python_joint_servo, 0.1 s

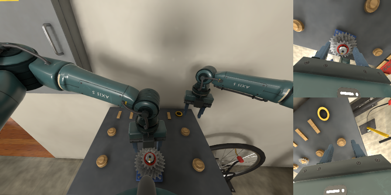R joints 95 47 -95 95 -86 89 -115, 487 -230 112, -1 1 -100, -29 -96 0, 56. L joints 108 14 -105 117 -78 73 -78, 316 -3 108, -1 0 -100, 7 -100 0, 72. Torso joints 414. Base. Head 0 35. Camera 117 0 478, 81 0 -58, 0 -100 0
right.servo_j([1.659, 0.819, -1.656, 1.667, -1.499, 1.547, -2.001])
right.gripper.move(0.056)
left.servo_j([1.891, 0.245, -1.835, 2.037, -1.358, 1.270, -1.353])
left.gripper.move(0.072)
torso.move(0.414)
base.move(0.000, 0.000, 0.000)
head.move(0.000, 0.619)

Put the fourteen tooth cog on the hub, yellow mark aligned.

right.servo_j([1.612, 0.677, -1.663, 1.416, -1.521, 1.507, -2.109])
left.servo_j([1.864, 0.321, -1.860, 1.949, -1.372, 1.289, -1.661])
torso.move(0.417)
head.move(-0.001, 0.619)
